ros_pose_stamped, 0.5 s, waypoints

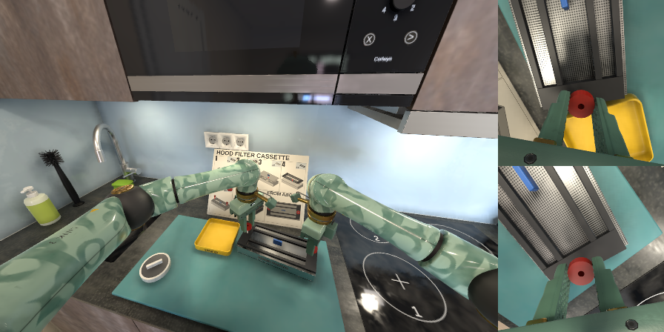R 517 -82 95, 1 -2 -100, 89 -47 1, 26. L 553 130 94, 0 -1 -100, -85 52 -1, 26. Base. Camera 141 22 538, 87 22 -45, 24 -97 0
right_pose: {position: {x: 0.5170, y: -0.0824, z: 0.0949}, orientation: {x: 0.856, y: 0.517, z: -0.002, w: 0.009}}
right_gripper: {position: 0.0262}
left_pose: {position: {x: 0.5527, y: 0.1296, z: 0.0939}, orientation: {x: 0.488, y: -0.873, z: 0.004, w: 0.002}}
left_gripper: {position: 0.0261}
base: {forward: 0.0000, left: 0.0000, turn_left: 0.000}

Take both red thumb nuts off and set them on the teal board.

right_pose: {position: {x: 0.4354, y: -0.1251, z: 0.0886}, orientation: {x: 0.856, y: 0.517, z: -0.003, w: 0.009}}
right_gripper: {position: 0.0136}
left_pose: {position: {x: 0.4578, y: 0.1379, z: 0.0919}, orientation: {x: 0.417, y: -0.909, z: 0.002, w: 0.001}}
left_gripper: {position: 0.0137}
base: {forward: 0.0002, left: -0.0002, turn_left: 0.000}
